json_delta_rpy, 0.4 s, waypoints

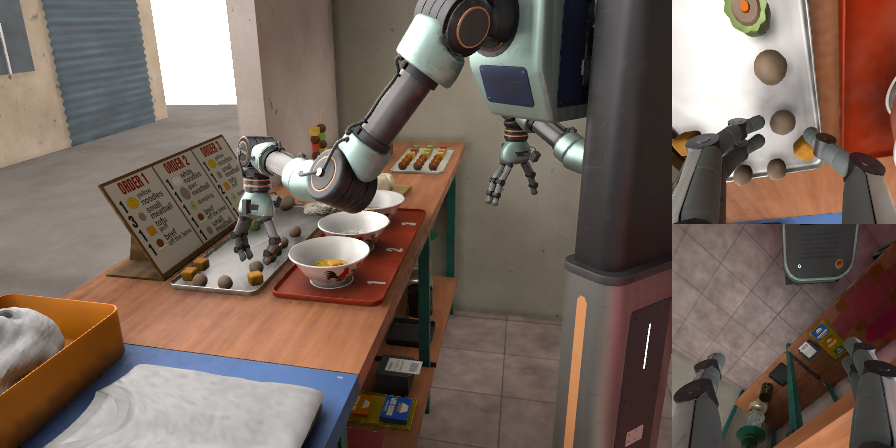R 389 -223 917, 0 0 -100, 0 100 0, 126, tips 0 -75 146, 12 74 147, -12 74 147. L 462 480 887, -9 15 -98, -88 -47 0, 42, tips 0 30 145, 12 -29 147, -12 -29 147. Base. Camera -708 861 1380, 84 -42 -33, -47 -88 -5

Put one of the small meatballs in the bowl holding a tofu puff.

{"right": {"position": {"x": 0.0, "y": -0.2, "z": 0.0}, "rotation": {"roll": 0.0, "pitch": -0.1, "yaw": 0.0}}, "left": {"position": {"x": 0.4, "y": -0.2, "z": -21.2}, "rotation": {"roll": 0.1, "pitch": -0.1, "yaw": 0.0}, "grip": 0.19, "thumb": {"thumb_x": 0.0, "thumb_y": -7.5, "thumb_z": -0.9}, "index": {"index_x": 0.0, "index_y": 7.6, "index_z": -0.9}, "middle": {"middle_x": 0.0, "middle_y": 7.1, "middle_z": -0.9}}, "base": {"forward": 0.0, "left": -0.1, "turn_left": 0.0}}
